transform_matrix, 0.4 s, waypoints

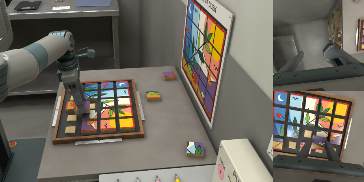R 448 -300 62, 15 1 -99, 3 -100 0, 53. L 527 342 312, 0 0 -100, 0 -100 0, 128. Base. Camera 569 -1169 673, 8 84 -54, 100 -10 0
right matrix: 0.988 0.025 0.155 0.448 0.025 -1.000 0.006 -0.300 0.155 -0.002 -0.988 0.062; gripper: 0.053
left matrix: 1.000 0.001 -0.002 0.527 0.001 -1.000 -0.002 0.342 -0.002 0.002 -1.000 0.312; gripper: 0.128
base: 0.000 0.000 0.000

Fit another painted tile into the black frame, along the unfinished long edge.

right matrix: 0.990 0.008 0.143 0.404 0.008 -1.000 0.004 -0.312 0.143 -0.002 -0.990 0.050; gripper: 0.047
left matrix: 1.000 0.001 -0.002 0.527 0.001 -1.000 -0.002 0.341 -0.002 0.002 -1.000 0.312
